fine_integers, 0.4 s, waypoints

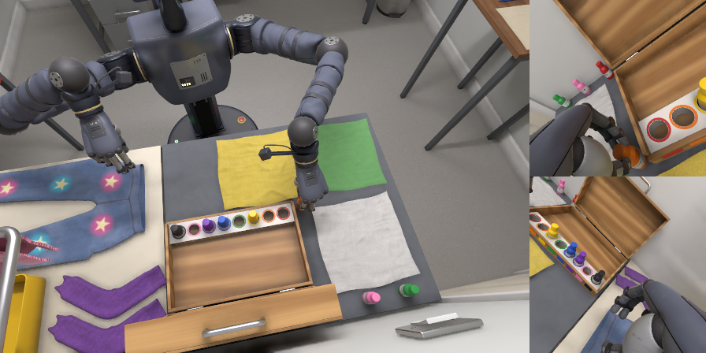R 440 -240 203, 0 0 -100, 100 0 0, 38, tips 15 20 125, 24 73 125, 6 73 125, -10 40 66, -22 39 59. L 676 167 71, 0 0 -100, -100 9 0, 13, tips 15 -30 124, 23 -57 125, 6 -59 126, -10 -40 59, -21 -39 54. Base. Camera 907 -32 863, -39 14 -91, 37 93 -1
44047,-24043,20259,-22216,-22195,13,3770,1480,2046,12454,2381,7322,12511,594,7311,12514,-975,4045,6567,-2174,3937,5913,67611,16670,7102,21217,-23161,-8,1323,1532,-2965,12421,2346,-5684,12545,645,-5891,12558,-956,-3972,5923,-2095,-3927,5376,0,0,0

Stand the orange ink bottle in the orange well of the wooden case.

44023,-24049,20276,-22216,-22195,13,3761,1558,2012,12454,2379,7315,12550,591,7317,12511,-977,4050,6555,-2159,3936,5917,67564,16602,10706,21205,-23206,46,48,1632,-4174,12118,2218,-5085,12354,619,-5206,12278,-965,-3984,5788,-2095,-4027,5176,0,0,0
